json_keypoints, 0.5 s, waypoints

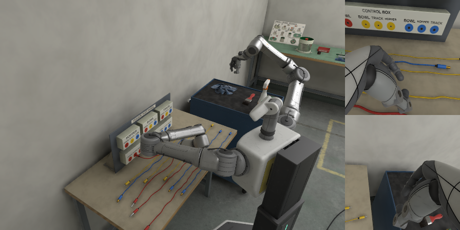R 595 -354 462, 5 16 -99, 96 -29 0, 9, tips 17 32 122, 18 69 124, 6 47 80, -10 43 72. L 526 72 62, 32 -49 -81, -77 -64 8, 9, tips 17 -33 122, 18 -69 123, 7 -47 80, -11 -43 71. Base. Camera -469 951 1171, 67 -50 -54, -59 -80 1
{"right": {"points": [589.1, -373.6, 580.7, 581.3, -349.6, 462.5, 609.4, -358.2, 462.5], "thumb": [16.7, 32.4, 122.0], "index": [18.0, 69.4, 123.5], "middle": [6.4, 46.7, 80.3], "ring": [-10.5, 43.3, 71.7]}, "left": {"points": [487.4, 131.0, 158.9, 515.1, 63.0, 62.8, 537.6, 81.7, 60.6], "thumb": [16.8, -32.7, 121.9], "index": [18.4, -69.4, 123.2], "middle": [6.6, -46.9, 80.0], "ring": [-10.7, -43.4, 71.0]}, "base": [0.0, 0.0, 0.000]}

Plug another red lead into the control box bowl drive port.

{"right": {"points": [589.1, -373.8, 580.6, 581.0, -349.8, 462.3, 609.7, -358.7, 462.4], "thumb": [16.6, 32.6, 122.0], "index": [17.9, 68.9, 123.4], "middle": [6.2, 47.2, 80.1], "ring": [-10.5, 43.3, 71.8]}, "left": {"points": [482.7, 54.5, 140.3, 491.0, -16.6, 42.8, 518.9, -7.2, 42.8], "thumb": [16.7, -33.3, 121.9], "index": [18.5, -69.1, 123.0], "middle": [6.6, -46.9, 80.1], "ring": [-10.9, -43.8, 70.9]}, "base": [0.2, 0.1, 0.000]}
